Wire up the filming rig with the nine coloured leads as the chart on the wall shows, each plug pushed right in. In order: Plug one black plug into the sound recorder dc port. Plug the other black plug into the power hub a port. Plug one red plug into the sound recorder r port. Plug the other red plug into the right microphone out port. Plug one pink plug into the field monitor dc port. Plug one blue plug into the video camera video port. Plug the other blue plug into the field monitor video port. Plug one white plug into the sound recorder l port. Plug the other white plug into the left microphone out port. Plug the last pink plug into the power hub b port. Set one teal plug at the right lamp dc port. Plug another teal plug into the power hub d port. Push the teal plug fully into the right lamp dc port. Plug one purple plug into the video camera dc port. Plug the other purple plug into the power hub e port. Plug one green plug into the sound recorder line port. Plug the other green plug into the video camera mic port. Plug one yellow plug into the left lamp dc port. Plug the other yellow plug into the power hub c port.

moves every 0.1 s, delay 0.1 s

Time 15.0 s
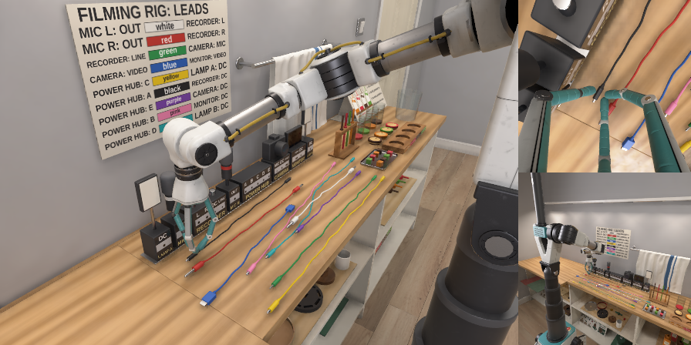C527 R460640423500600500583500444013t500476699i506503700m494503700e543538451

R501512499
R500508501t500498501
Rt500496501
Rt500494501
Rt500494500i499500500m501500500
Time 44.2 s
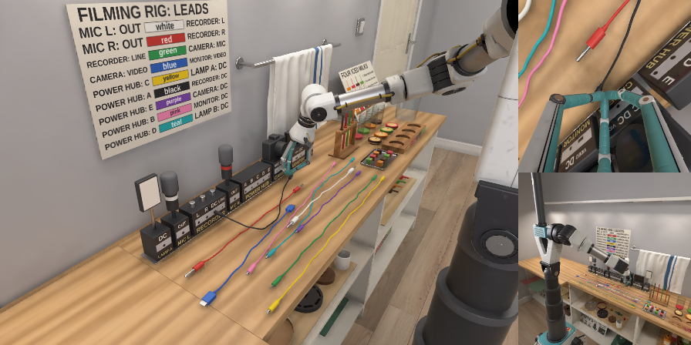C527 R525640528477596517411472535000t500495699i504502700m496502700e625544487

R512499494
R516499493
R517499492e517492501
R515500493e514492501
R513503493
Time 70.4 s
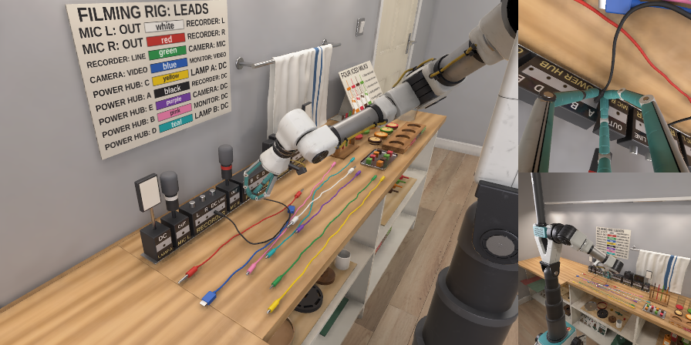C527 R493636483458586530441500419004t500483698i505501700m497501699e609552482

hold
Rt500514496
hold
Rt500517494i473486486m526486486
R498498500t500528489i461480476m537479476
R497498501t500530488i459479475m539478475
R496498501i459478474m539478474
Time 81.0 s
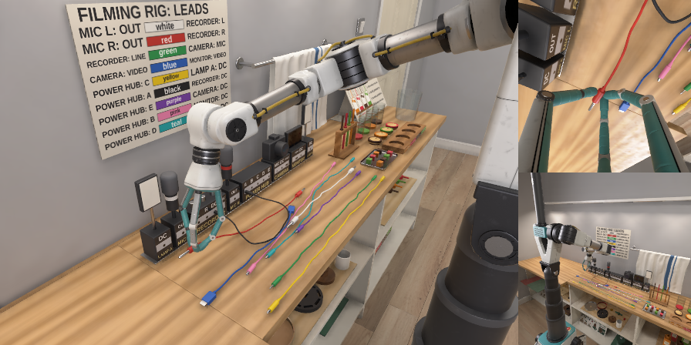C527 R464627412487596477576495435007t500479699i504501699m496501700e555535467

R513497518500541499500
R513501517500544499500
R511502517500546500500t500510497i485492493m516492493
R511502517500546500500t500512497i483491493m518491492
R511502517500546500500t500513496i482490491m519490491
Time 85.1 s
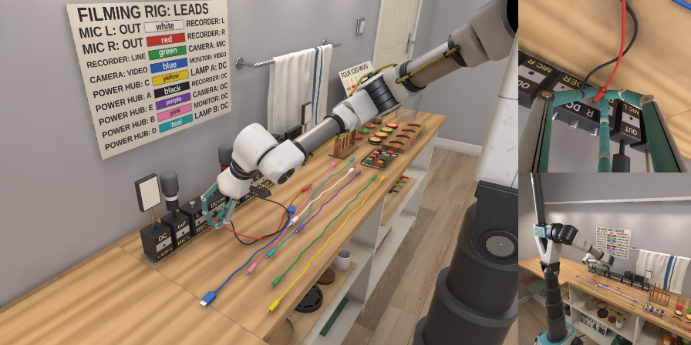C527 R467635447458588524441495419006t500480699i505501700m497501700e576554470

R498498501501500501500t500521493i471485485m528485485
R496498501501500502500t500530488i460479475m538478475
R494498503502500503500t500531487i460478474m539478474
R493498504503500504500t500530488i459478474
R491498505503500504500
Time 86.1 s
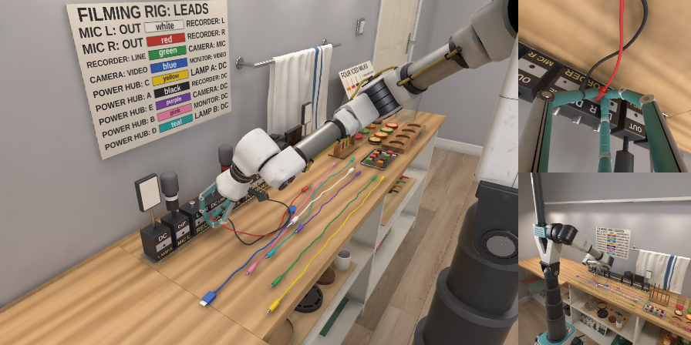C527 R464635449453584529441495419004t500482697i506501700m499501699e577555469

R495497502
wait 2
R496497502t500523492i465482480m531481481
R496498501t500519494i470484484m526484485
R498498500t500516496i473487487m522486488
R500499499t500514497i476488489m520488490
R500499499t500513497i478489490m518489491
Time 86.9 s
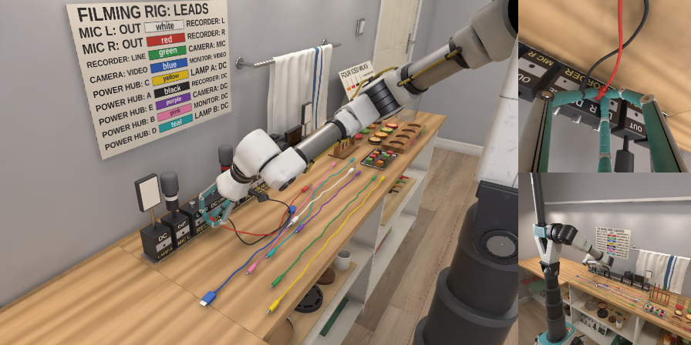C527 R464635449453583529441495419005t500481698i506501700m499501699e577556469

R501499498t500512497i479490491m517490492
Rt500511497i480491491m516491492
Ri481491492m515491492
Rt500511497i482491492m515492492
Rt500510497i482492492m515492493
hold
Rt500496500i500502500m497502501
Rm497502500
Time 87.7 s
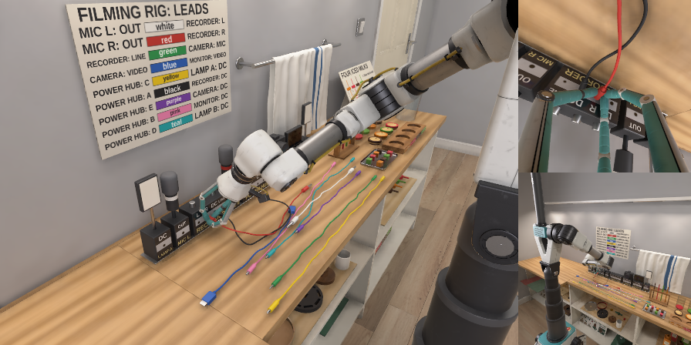C527 R465635449452583529441495419007t500480698i506502700m497501699e578556469

Rt500496499m497502500
Rt500496499
Rt500495501
hold
hold
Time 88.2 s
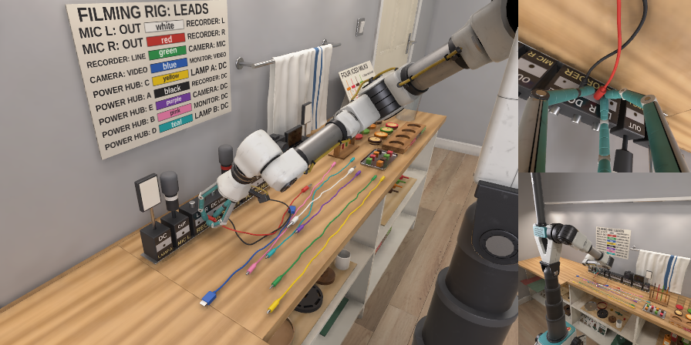C527 R465635449452583529441495419015t500472699i506503700m494503700e578556469

hold
Rt500499501
Rt500498501
Rt500498501
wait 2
R501497498t500498500
R502493497
R506486494
R511479491
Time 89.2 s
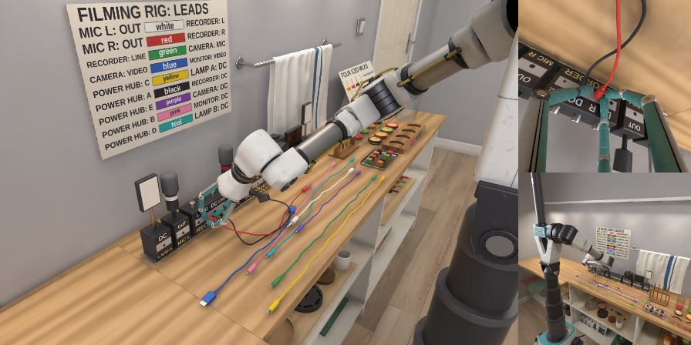C527 R465634449452583529441495419016t500470700i506503700m494503700e578556470

R518476488500501500500t500501500
R525477488499504499500
R532482496498512498500
R538487507497520496500e512501505
R542494525496528495500e515502506
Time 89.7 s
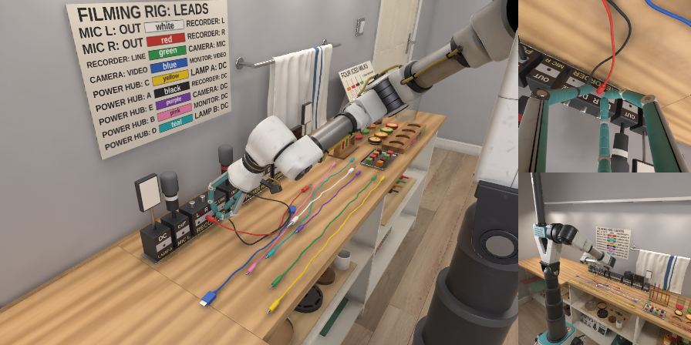C527 R476625446456584532434494425016t500471700i506503700m494503700e583555473

R543497540495533495500e519501508
R545500550494536495500e524501509
R545500554494537496500e526499510
R546501555493537497500e528497511
R545501556493538498500
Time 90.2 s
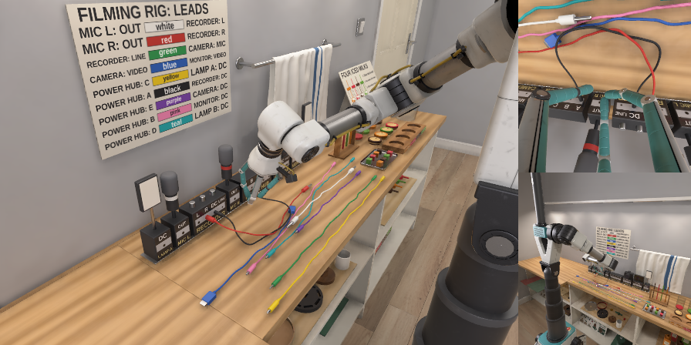C527 R495624464479589540407494464016t500471700i506503700m494503700e592555476

R546501557492538499500
R546500557493538499500
R546501557493537500500
R545502555493536501500e532489511
R541507549494531502500
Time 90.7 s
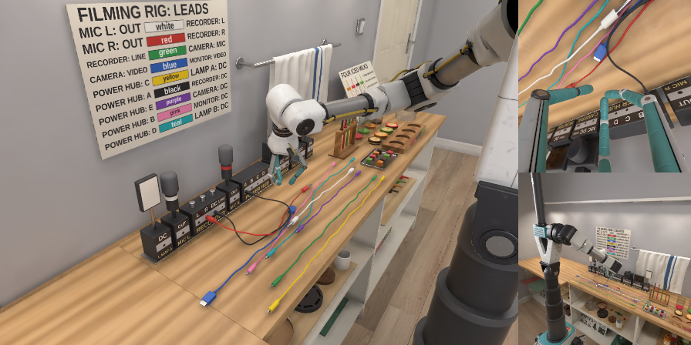C527 R518626490503594534403495523016t500471700i506503700m494503700e606553481

R536511540495525502500
R527513528497518502500
R518511519499512501500
R509507509500506501500
hold
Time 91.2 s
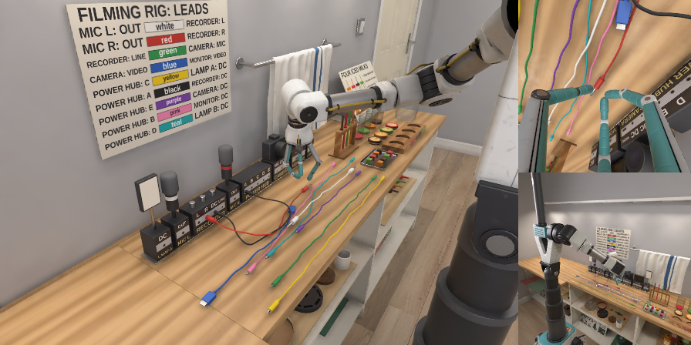C527 R534631507511596524419495558016t500471700i506503700m494503700e617551483

hold
hold
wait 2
R501504498
R500510498
R500518498
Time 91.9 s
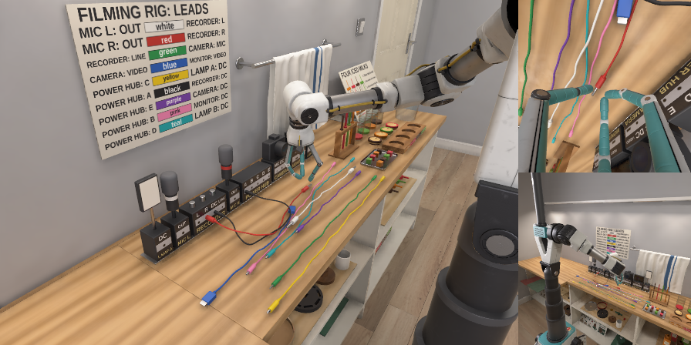C527 R534632508511596524419495559016t500471700i506503700m494503700e617551483

R500522498
R500522498
R500518498
R500513498
R500509499
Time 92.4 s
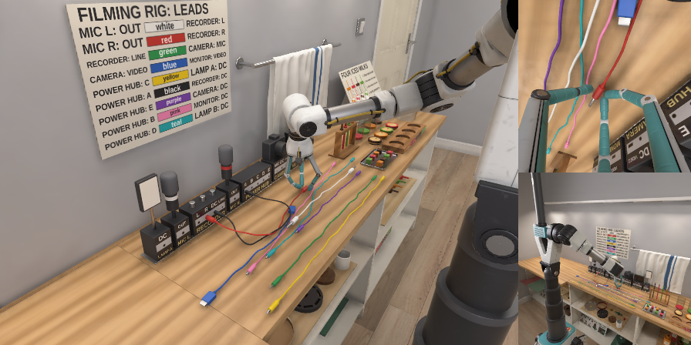C527 R534642507511596524419495559016t500471700i506503700m494503700e616555481

hold
R500503499i499500499
hold
hold
hold
Rt500505500i496498500m504498500
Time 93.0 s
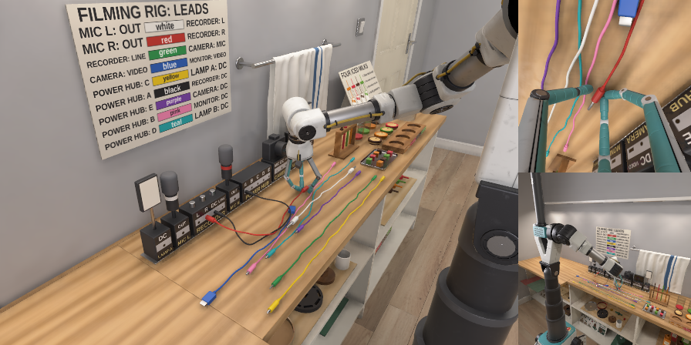C527 R534643507512596524419495559016t500471699i506503699m494503700e615555480

hold
Ri497498500
Rt500505500
hold
R500502499t500504500
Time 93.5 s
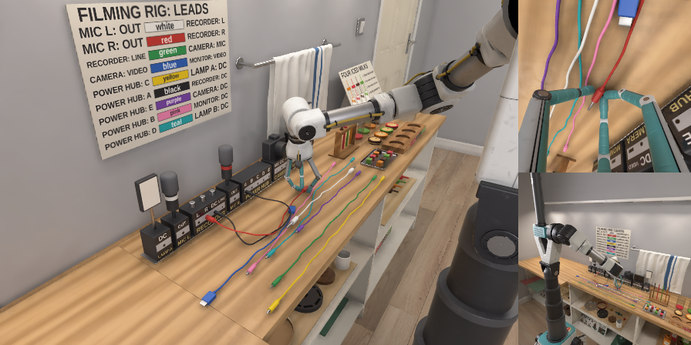C527 R534643507512596524419495559011t500475699i504502700m494502701e615555480

R500499499t500504500
R500494499
R501484499t500501500m504499498
R501474498t500504498i491496496m511495495
R500472498t500509497i486493494m516492493e504488508
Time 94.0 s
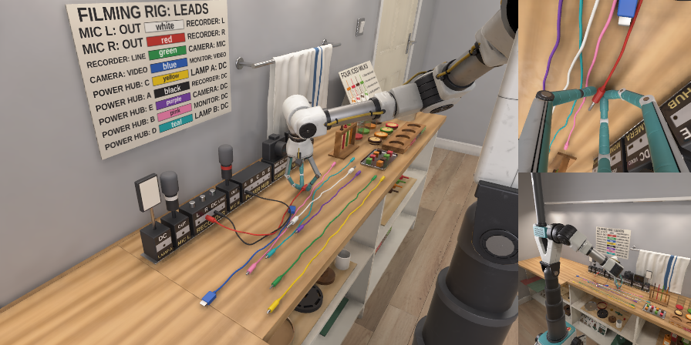C527 R534639507511596524419495559009t500477699i505502700m495502700e616554481

R500476499t500505499i490496496m510495496
R500485499t500505499i489495495m512494495
Rt500507498i487494494m513493494
Rt500508498m514493494
Ri486494494
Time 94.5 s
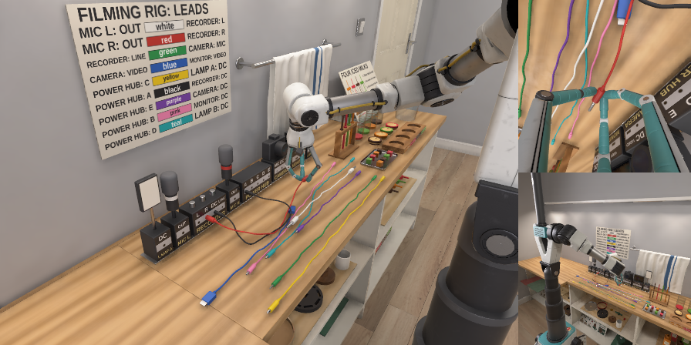C527 R534633507511596524419495559008t500478699i504501699m496501700e617551483

hold
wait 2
R498493496500497500500
R495486493500494500500
R491478487500489500500
R487475482500484500500
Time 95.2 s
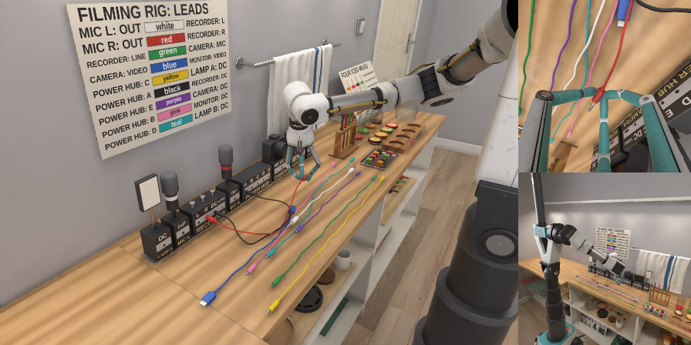C527 R533631507510597524418495556007t500478699i504501699m496501700e617551483

R480479475499475500500
R475487469499467500500
R470496463498460500500
R468500461499457500500
R467501460499456500500t500508498i486493494m515493494
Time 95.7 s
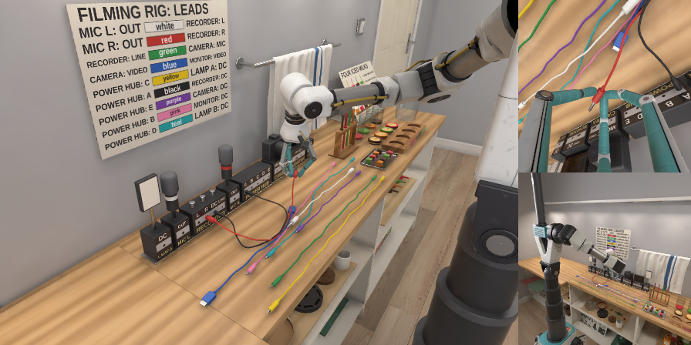C527 R522624494498597525401495511007t500478699i504501699m496501700e613549484

R467502460498455500500i487494494
R467501460498455500500t500509498i485493494m516492493e486495502
R468502462499456500500t500511497i483492492m518491492e483494502
R469505463499460500500t500512497i481491492m519490491
R471508466499467500500t500510497i484492493m517492492
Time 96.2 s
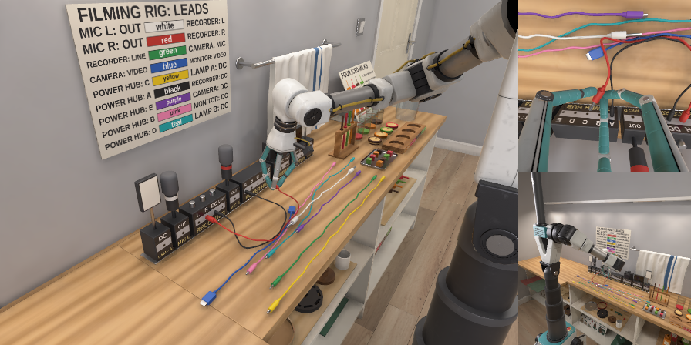C527 R507626477485597517414495450007t500479699i504501699m496501700e607548484

R474512472499476500500t500507498i486494494m514493494
R477514478499483500500
R480515489500490500500
R483514499
R488511504
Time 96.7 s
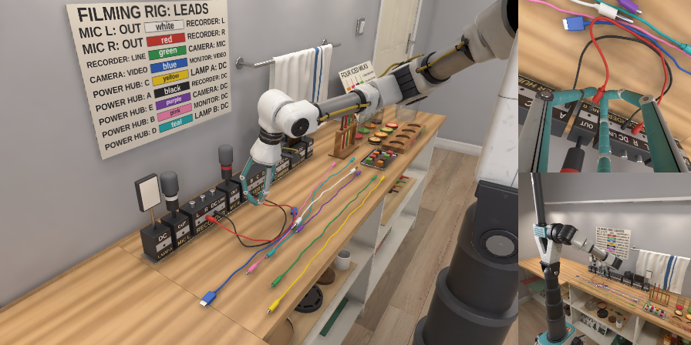C527 R495631466480598509438495422007t500479699i504501700m496501700e597550481

R491507504
R496503503
R498501500
hold
hold
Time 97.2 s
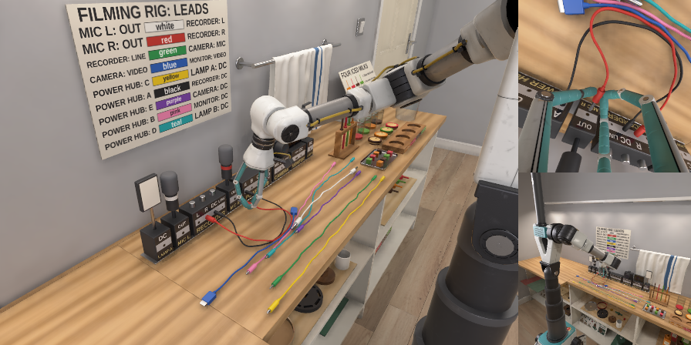C527 R491635467480598509439495421007t500479699i504501700m496501700e594551480

hold
R499498500500500501500
R496498502501501502500
R494498503
R493499503502501502500
R493499503501501501500
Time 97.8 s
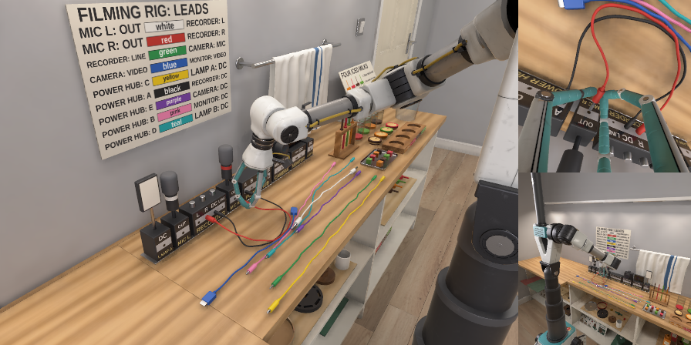C527 R489635468478597510438495422007t500479699i504501700m496501700e594551480

R495499502
R496498502
R497498502
hold
hold
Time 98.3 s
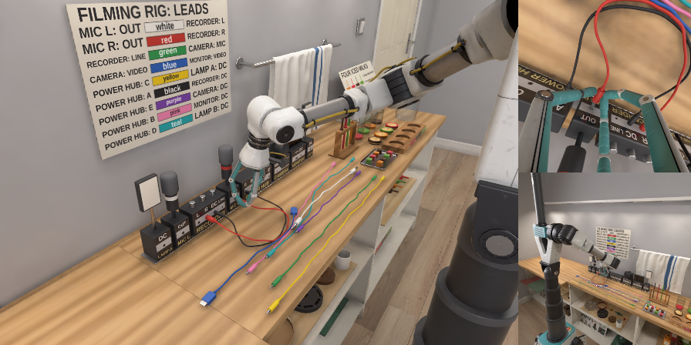C527 R487635470478597511438495422007t500479699i504501700m496501700e592551479

hold
R500499499503500503500
R499500500505499506500
R499501500508498511500
R498500501510498514500
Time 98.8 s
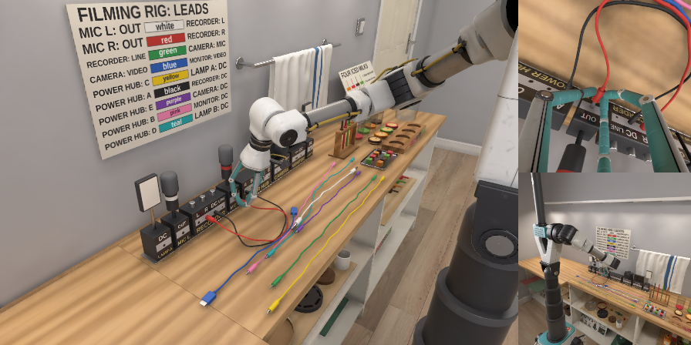C527 R486635471472595516439495421007t500479699i505501700m497501700e595553479

R497500501510498513500t500508498i485493494
R498500501508498511500i486494494
R498499500505499507500t500509498i484493493m515492493
Rt500508498m514493493
R498499500t500509498i483492493m515492493
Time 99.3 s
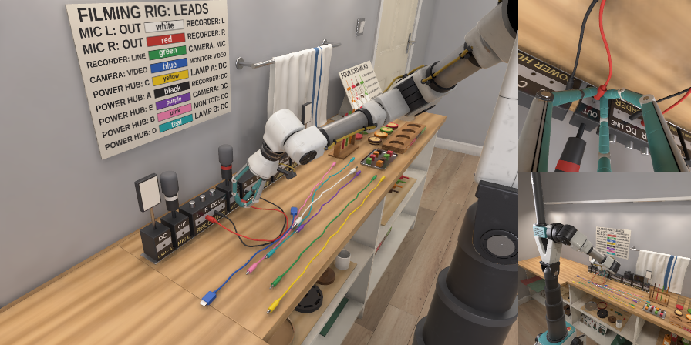C527 R485635471458587524441494419007t500479698i505501700m497500700e602556478

Rt500511497i481491492m517491492
Ri480491491m518491491
Rt500515495i476489488m522489488
R497499501501500501500t500525491i464482480m533482480
R496499502t500529489i459479475m538479475
R494498503502500502500t500529489i459478474m539478475
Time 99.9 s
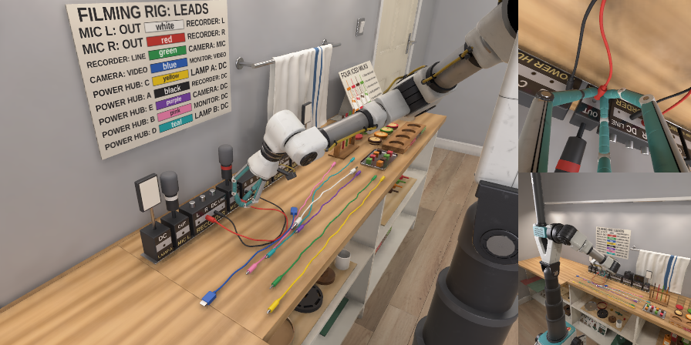C527 R485635472457587525441494419005t500481697i505501700m498500699e602556478

R492498504503500503500
R491498504503500504500
R489497505503500504500
R489497506503500504500
R490498505t500527490
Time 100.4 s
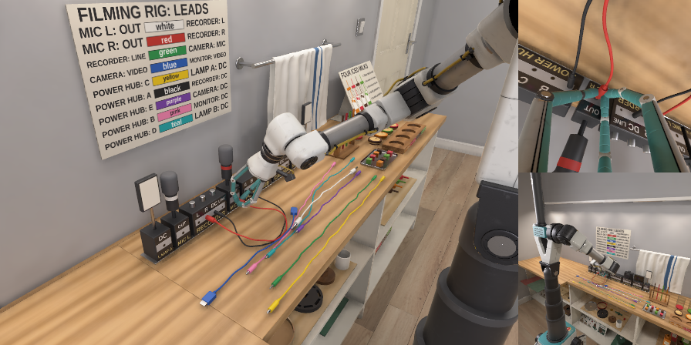C527 R482635473454584528441495419004t500482697i507501700m500500699e601558477

R493498503
Rt500525491i458480475m534479477
R495498502t500521493i462482478m530482480
hold
hold
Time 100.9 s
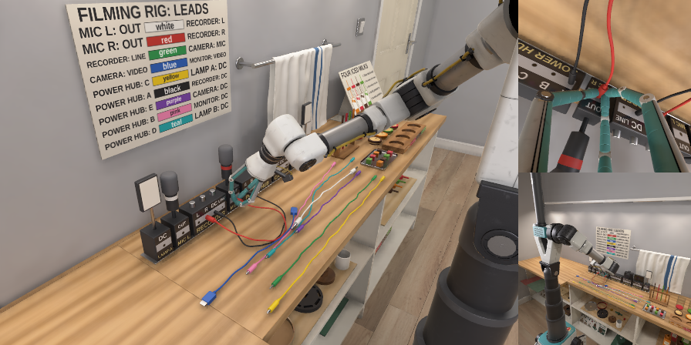C527 R481635474453583529441495419006t500482696i508500700m502500698e601558476

R496499501500500501500t500520494i462482479m528482481
R498499501t500516496i467485483m523485485
R499499500t500513497i470488486m520487488
R499499500t500511498i473489488m518488490
R499499499t500509498i475490489m516489491
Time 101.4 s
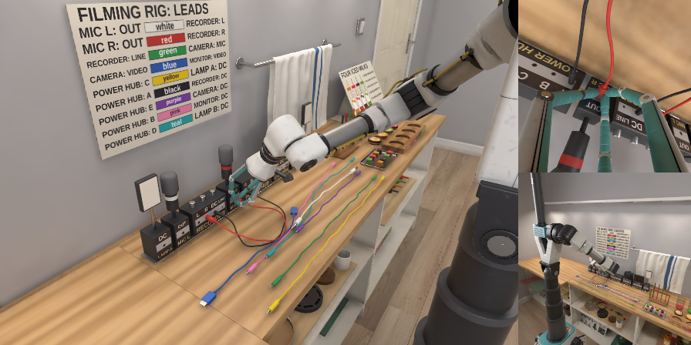C527 R481634474452583529441494419006t500482697i508500701m502500698e602558476

Rt500508498i477491489m514491492
Ri478492491m514492493
Rt500507499i479492491m513492493
Rm513493493
Rt500496500i498503499m496502501
Rt500497499i498503499m496503501
R499500500m496503501
Rt500497499m496504501
Rt500496500m495504501
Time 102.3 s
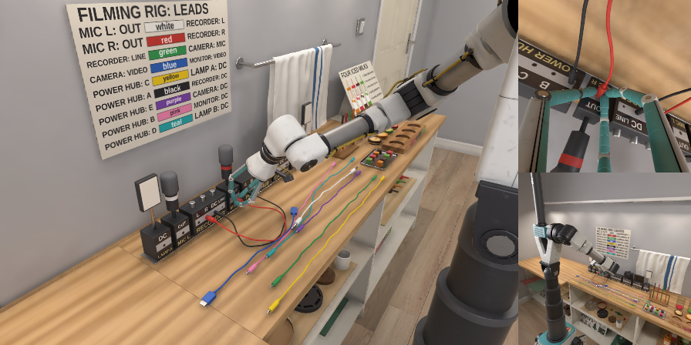C527 R481634474452583529441494419009t500478697i509503701m499500698e602558477

Rm495504502
Rt500499501m494505502
Rm493505503
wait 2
R498499498m493505503
R499499497m493504502
R501500496
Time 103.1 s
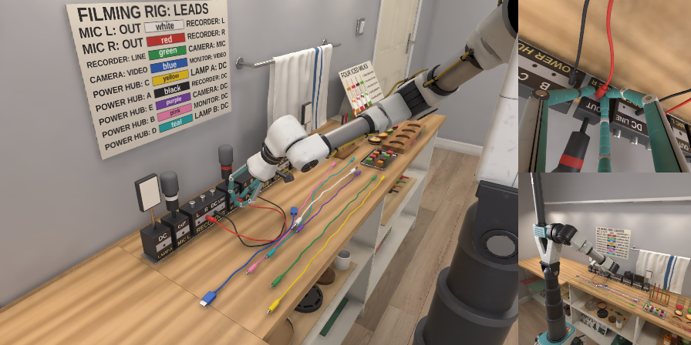C527 R482635474452583529441494419012t500474698i508504700m498502699e603558476

R503501495
R504502495m493503502
R504501495
Rt500499501m501499500
Rt500498501m504498499
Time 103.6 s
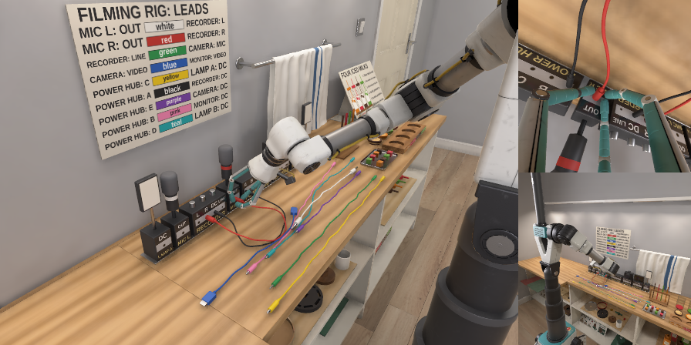C527 R483635472452583529441494419017t500474698i506503700m490505701e603559476

hold
Rt500498501m503499499
hold
R501499499t500501501i497499500m504498500
Rt500504501i496498500m504498500
R501499500t500505500
R501499500t500506500
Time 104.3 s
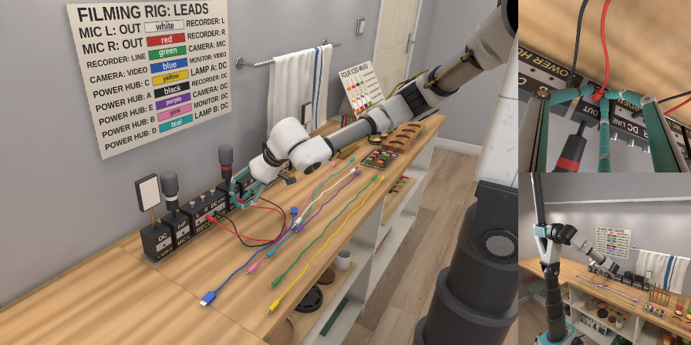C527 R483635472452583529441494419012t500474700i505502700m495502701e604559476

R501499500t500506500m503499499
R501499500t500505500
R499499500t500504498i492496496m508496496
R498499501t500510496i484491493m516491493
Rt500515494i477487488m523487488
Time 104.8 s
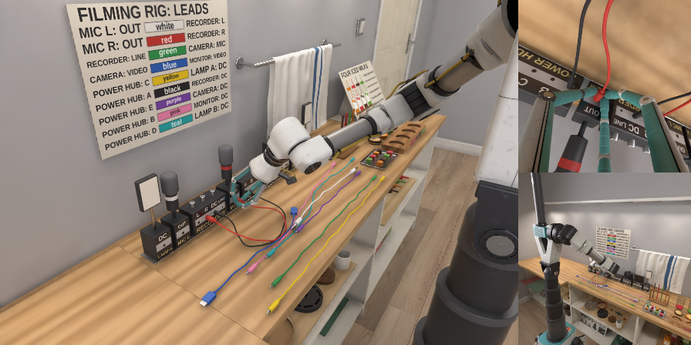C527 R483636473452583529441494419008t500479699i505502700m496502700e604559476

Rt500516495m523487488
R499498500
hold
hold
R498498500t500523491i467482481m532482481
R497498501t500530488i459478474m539477474
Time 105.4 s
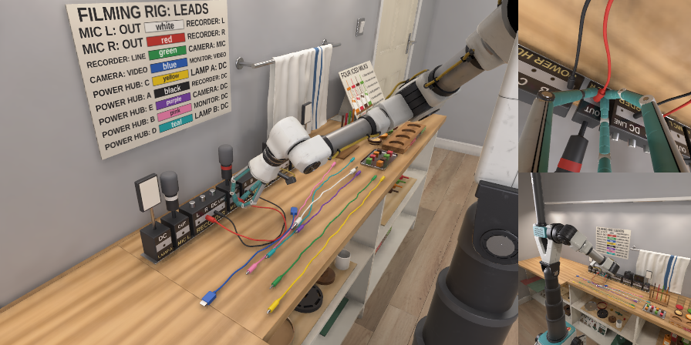C527 R483636473452583529441494419006t500480698i505501700m497502700e604559476

R496497501m540477474e497496503
R495497501
R495497502i458477473
R494497502
hold
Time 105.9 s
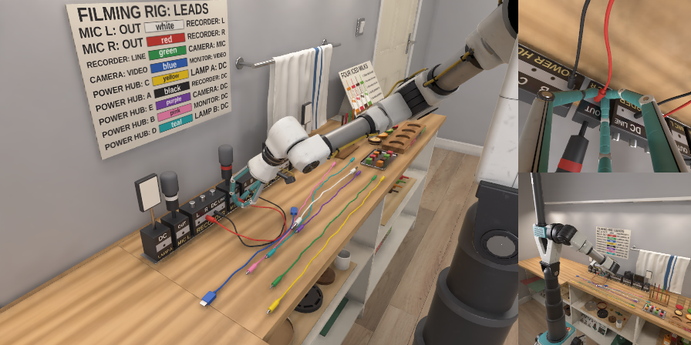C527 R483636474453583529441494420005t500482698i505501700m499502699e603558477

hold
R496497501t500526491i461480477m535479478
R497497501t500521493i467483482m529482483
R499498500t500518495i471485485m525484486
R500499499t500515496i474487487m522486488
R501499498t500513497i476488489m520487490
R501499498t500512497i478489490m519489491
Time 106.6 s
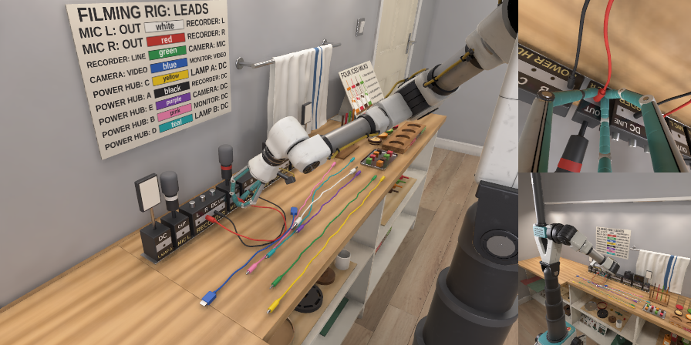C527 R483636473452583529441494419006t500480698i505501700m498502699e603558477

Rt500511497i480490491m518489491
R501499499m517490491
Rt500510497i481491491m517490492
Ri482491492m516490492
hold
Rt500495500i500502500m497501500
Rt500496500
Rt500496499i500501499
Rt500495500i500500499
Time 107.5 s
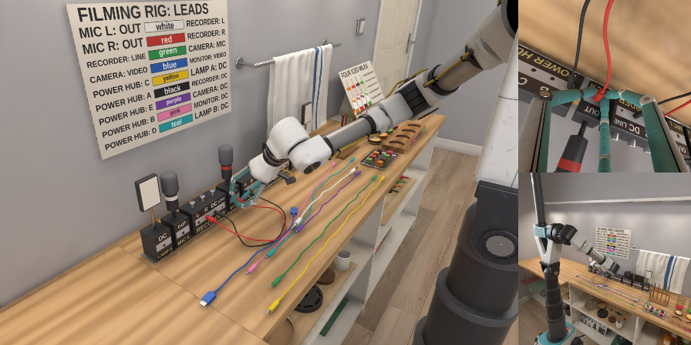C527 R483636473452583529441494419012t500476698i506503700m494503700e603558477

R500499499t500496501
Rm501499498
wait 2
Rm501499500
Rm501499501
Rm502498501
hold
Rm502498500
hold
Rm501498499
R501496498m500499499
R503493496m498500499
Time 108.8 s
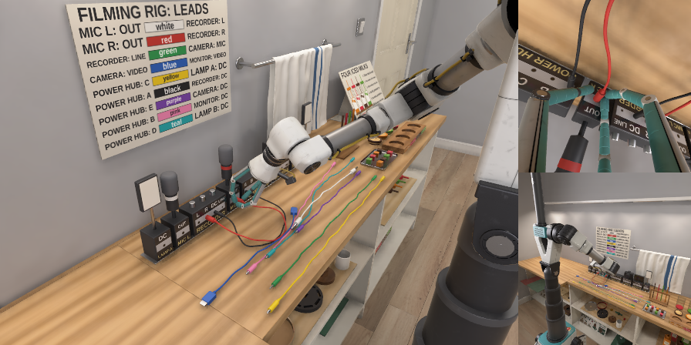C527 R483636473452583529441494419015t500472699i506503700m495503700e603558477

R506485494
R511479491m499501500
R518476489500501499500m501500500
R524477489499504498500t500499500m501500500
R531480498498510496500
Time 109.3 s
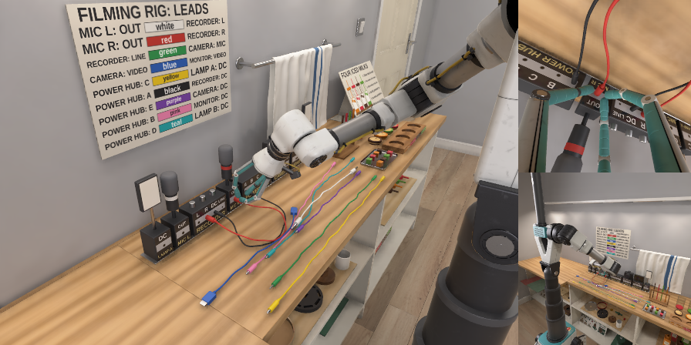C527 R487629471452583529441494420015t500472699i506503700m493503699e606556479

R536484510496516495500
R540490528495521493500
R542496542493523492500e520484512
R543499553493524492500e522481513
R544499557492525493500e524479513
